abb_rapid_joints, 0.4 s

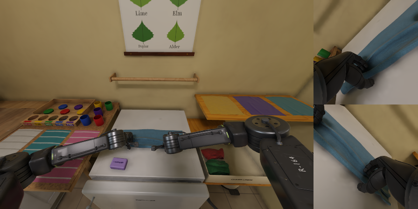R joints 87 28 -112 112 37 -72 100, 499 -51 125, 2 0 -100, 100 0 2, 35, tips 13 17 104, 18 64 105, 3 65 105, -11 63 102, -24 65 92. L joints 62 48 -82 115 31 -72 74, 516 155 125, 2 0 -100, -100 0 -2, 36, tips 13 -16 104, 17 -64 105, 3 -65 105, -10 -63 103, -23 -64 92. Torso joints 715. Base. Head 0 34. Camera 143 1 664, 82 0 -57, 0 -100 0
T_ROB_R: MoveAbsJ [86.7,28.5,-111.9,112.3,37.2,-72.2,100.3], vmax, fine, tool0;
T_ROB_R: g_MoveTo 35.0;
T_ROB_R: Set_thumb [12.9,16.8,104.2];
T_ROB_R: Set_index [18.0,64.0,105.1];
T_ROB_R: Set_middle [3.2,64.6,105.1];
T_ROB_R: Set_ring [-10.7,62.8,102.1];
T_ROB_R: Set_little [-23.6,64.9,92.1];
T_ROB_L: MoveAbsJ [62.0,48.4,-82.0,115.1,31.3,-72.5,73.5], vmax, fine, tool0;
T_ROB_L: g_MoveTo 35.5;
T_ROB_L: Set_thumb [12.8,-16.4,104.3];
T_ROB_L: Set_index [17.5,-64.2,105.2];
T_ROB_L: Set_middle [3.1,-64.9,105.2];
T_ROB_L: Set_ring [-10.4,-62.5,102.5];
T_ROB_L: Set_little [-22.7,-64.3,92.0];
Set_torso [715.3];
Set_base [0.0,0.0,0.0];
Set_head [0.0,34.4];

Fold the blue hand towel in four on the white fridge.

T_ROB_R: MoveAbsJ [86.6,28.5,-111.8,112.8,37.1,-72.6,100.6], vmax, fine, tool0;
T_ROB_R: g_MoveTo 26.4;
T_ROB_R: Set_thumb [12.7,20.1,104.2];
T_ROB_R: Set_index [18.0,59.7,105.1];
T_ROB_R: Set_middle [3.2,59.4,105.1];
T_ROB_R: Set_ring [-10.7,57.0,102.1];
T_ROB_R: Set_little [-23.6,60.4,92.1];
T_ROB_L: MoveAbsJ [61.8,48.7,-82.0,115.7,31.1,-72.7,73.8], vmax, fine, tool0;
T_ROB_L: g_MoveTo 26.0;
T_ROB_L: Set_thumb [12.7,-20.3,104.3];
T_ROB_L: Set_index [17.5,-59.1,105.2];
T_ROB_L: Set_middle [3.1,-58.6,105.1];
T_ROB_L: Set_ring [-10.4,-57.2,102.5];
T_ROB_L: Set_little [-22.7,-59.2,92.0];
